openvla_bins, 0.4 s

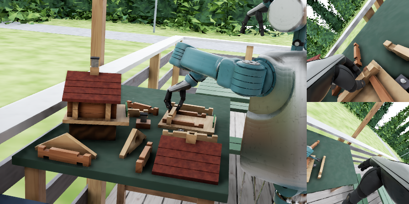R 456 -323 1629, -8 96 27, -57 -26 78, 96, tips 15 -12 123, 21 106 124, 4 106 125. L 96 27 1623, -12 98 16, 97 15 -18, 13, tips 15 -32 124, 21 -60 125, 4 -61 125. Base. Camera 497, 8 -96 -27

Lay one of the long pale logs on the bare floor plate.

128 128 128 128 128 128 255 128 128 128 128 128 128 128 128 128 129 119 126 128 128 128 48 127 138 129 128 122 128 128 123 128 128 128 128
